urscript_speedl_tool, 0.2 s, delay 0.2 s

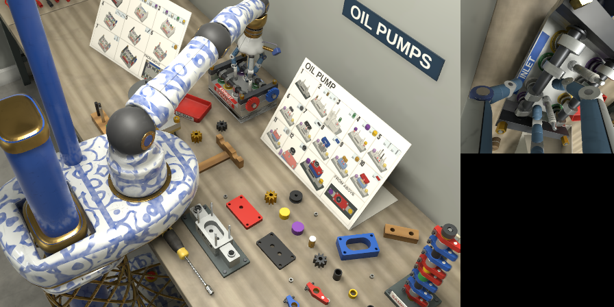R 63 1152 1404, -10 99 -7, -82 -12 -56, 56, tips 0 -36 146, 31 18 146, -30 17 147. Base. Camera 1236, 0 74 67, 100 -1 0

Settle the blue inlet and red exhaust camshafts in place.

speedl(in_tool([0.000, 0.000, 0.000, 0.00, 0.00, 0.00]), a=5)
rq_move(173)
set_thumb([0.000, 0.000, 0.000])
set_index([0.000, 0.000, 0.000])
set_middle([0.000, 0.000, 0.000])
set_base([0.000, 0.000, 0.00])
